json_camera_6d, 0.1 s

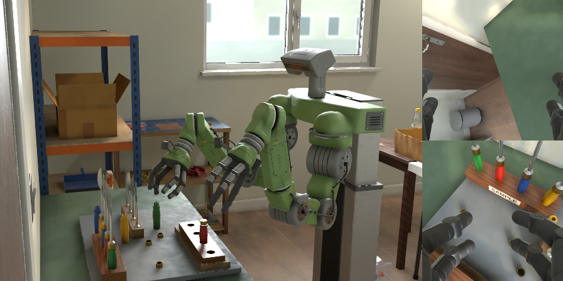R -160 159 1676, -42 84 -34, -78 -14 61, 43, tips 18 -29 147, 18 29 147, -18 29 146, -18 -30 146. L 17 136 1312, -54 77 -34, 6 44 90, 126, tips 18 74 147, 18 -74 147, -18 -74 147, -18 74 147. Base. Camera 745, 1 -97 -22
{"right": {"position": [-0.160, 0.159, 1.676], "rotation": [-0.467, -0.526, -0.711, -0.776, -0.142, 0.614], "gripper": 0.043, "thumb": [0.018, -0.029, 0.147], "index": [0.018, 0.029, 0.147], "middle": [-0.018, 0.029, 0.146], "ring": [-0.018, -0.030, 0.146]}, "left": {"position": [0.017, 0.136, 1.312], "rotation": [-0.839, -0.463, 0.284, 0.062, 0.439, 0.896], "gripper": 0.126, "thumb": [0.018, 0.074, 0.147], "index": [0.018, -0.074, 0.147], "middle": [-0.018, -0.074, 0.147], "ring": [-0.018, 0.074, 0.147]}, "base": [0.000, 0.000, 0.000]}

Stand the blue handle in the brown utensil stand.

{"right": {"position": [-0.210, 0.133, 1.689], "rotation": [-0.520, -0.517, -0.679, -0.724, -0.154, 0.672], "gripper": 0.043, "thumb": [0.018, -0.030, 0.147], "index": [0.018, 0.029, 0.147], "middle": [-0.018, 0.030, 0.146], "ring": [-0.018, -0.030, 0.146]}, "left": {"position": [0.017, 0.136, 1.312], "rotation": [-0.840, -0.462, 0.285, 0.062, 0.439, 0.896], "gripper": 0.126, "thumb": [0.018, 0.074, 0.147], "index": [0.018, -0.074, 0.147], "middle": [-0.018, -0.074, 0.147], "ring": [-0.018, 0.074, 0.147]}, "base": [0.000, 0.000, 0.000]}
